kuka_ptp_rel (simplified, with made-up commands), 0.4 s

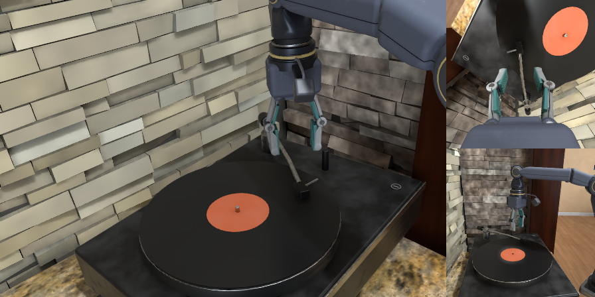R joints -38 15 -5 73 1 92 21, 446 230 222, -1 0 -100, -22 98 0, 52. Camera -136 204 535, 86 21 -47, 18 -98 -11

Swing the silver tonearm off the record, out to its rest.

PTP_REL {A1 0.50, A2 1.44, A3 0.21, A4 2.15, A5 -0.37, A6 -3.45, A7 -2.57}
GRIP(29.8)
